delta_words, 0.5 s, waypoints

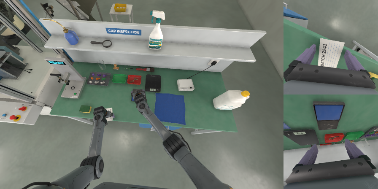R -37 827 403, -12 73 67, -99 -3 -14, 89. L -319 957 200, 0 100 0, -99 0 -17, 94. Base. Camera 977, 0 91 41, 100 0 0

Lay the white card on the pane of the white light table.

R right 0 L left 1 down 8 tipaway 0 close 14 B500500500
